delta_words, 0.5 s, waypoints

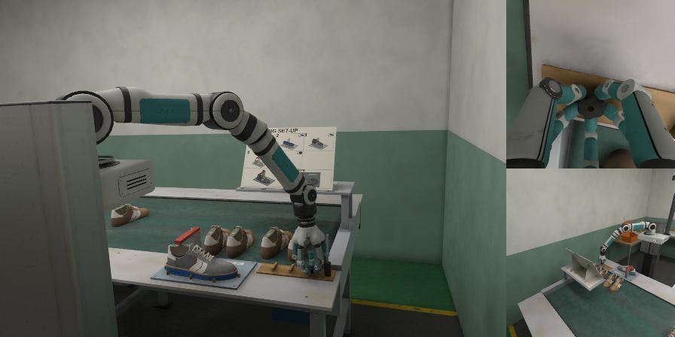R 172 555 1206, 9 99 -5, -46 8 88, 30, tips 0 -23 145, 22 -7 145, 14 19 146, -13 19 145, -21 -7 145. Base. Camera 578, -1 17 99, 100 5 0

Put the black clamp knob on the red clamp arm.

R left 3 up 30 away 1 close 14t500510495i487505493m491487492r508487492l513505492 B500500500
